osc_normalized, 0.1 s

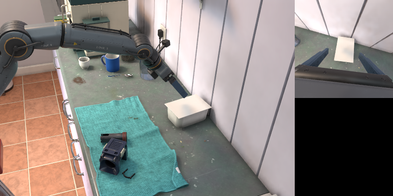R 874 -1 192, 59 10 -80, 15 -99 -1, 128. Camera 373 -1048 943, 28 77 -58, 94 -33 1

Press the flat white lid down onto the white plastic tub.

done
